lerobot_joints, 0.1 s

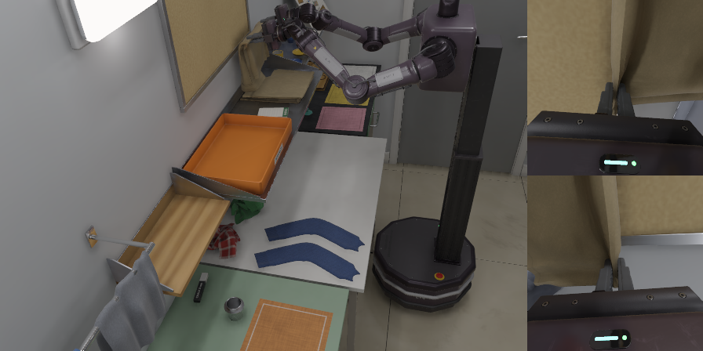R joints 65 8 -36 70 2 -55 -54, 824 -81 628, 98 0 -21, 21 0 98, 7. L joints 68 17 -42 73 -9 -54 -39, 823 112 626, 98 1 -21, -21 0 -98, 7. Torso joints 911. Base. Camera 156 1899 1324, 28 -75 -59, -95 -29 -8
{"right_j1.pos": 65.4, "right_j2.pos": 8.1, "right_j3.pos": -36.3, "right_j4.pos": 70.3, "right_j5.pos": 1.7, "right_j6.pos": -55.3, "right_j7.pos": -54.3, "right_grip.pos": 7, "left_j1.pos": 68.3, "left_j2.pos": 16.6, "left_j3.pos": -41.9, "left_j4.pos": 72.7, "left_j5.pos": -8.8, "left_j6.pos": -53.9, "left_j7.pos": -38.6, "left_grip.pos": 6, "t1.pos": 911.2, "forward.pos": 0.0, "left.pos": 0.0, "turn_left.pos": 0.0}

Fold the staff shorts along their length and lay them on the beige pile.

{"right_j1.pos": 65.9, "right_j2.pos": 7.8, "right_j3.pos": -36.5, "right_j4.pos": 68.9, "right_j5.pos": 1.9, "right_j6.pos": -54.3, "right_j7.pos": -54.2, "right_grip.pos": 6, "left_j1.pos": 68.9, "left_j2.pos": 16.2, "left_j3.pos": -42.5, "left_j4.pos": 71.0, "left_j5.pos": -8.1, "left_j6.pos": -52.8, "left_j7.pos": -38.8, "left_grip.pos": 6, "t1.pos": 911.3, "forward.pos": 0.0, "left.pos": 0.0, "turn_left.pos": 0.0}
